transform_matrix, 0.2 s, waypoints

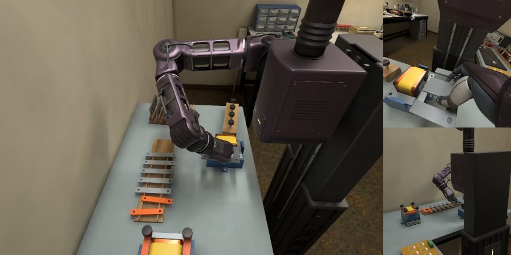R 208 -3 137, -5 -44 -90, -99 12 0, 22, tips 12 16 104, 13 63 105, 6 38 53, -9 36 47, -18 35 43. Base. Camera 279 477 662, 4 -75 -66, -100 -6 1
matrix: -0.112 -0.992 -0.051 0.208 -0.888 0.123 -0.443 -0.003 0.446 -0.004 -0.895 0.137; gripper: 0.022; thumb: 0.012 0.016 0.104; index: 0.013 0.063 0.105; middle: 0.006 0.038 0.053; ring: -0.009 0.036 0.047; little: -0.018 0.035 0.043
base: 0.000 0.000 0.000

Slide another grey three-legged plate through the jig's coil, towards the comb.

matrix: 0.004 -1.000 0.000 0.180 -0.818 -0.003 -0.575 -0.016 0.575 0.002 -0.818 0.076; gripper: 0.007; thumb: 0.014 0.032 0.101; index: 0.015 0.047 0.102; ring: -0.009 0.035 0.047; little: -0.018 0.034 0.043
